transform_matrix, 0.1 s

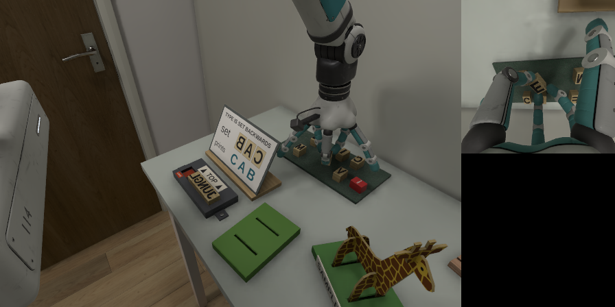R 677 105 66, 3 -4 -100, 75 66 0, 31, tips 0 -22 147, 102 -33 138, 14 19 147, -14 20 146, -99 -32 139. Base. Camera 267 -270 482, 31 73 -61, 89 -45 -7
matrix: -0.658 0.752 0.035 0.677 0.751 0.659 -0.043 0.105 -0.055 -0.002 -0.998 0.066; gripper: 0.031; thumb: 0.000 -0.022 0.147; index: 0.102 -0.033 0.138; middle: 0.014 0.019 0.147; ring: -0.014 0.020 0.146; little: -0.099 -0.032 0.139
base: 0.000 0.000 0.000

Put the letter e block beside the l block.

matrix: -0.658 0.752 0.034 0.676 0.751 0.659 -0.043 0.105 -0.055 -0.003 -0.998 0.071; gripper: 0.016; thumb: 0.000 -0.018 0.145; index: 0.099 -0.032 0.140; middle: 0.012 0.016 0.145; ring: -0.013 0.018 0.145; little: -0.099 -0.032 0.140
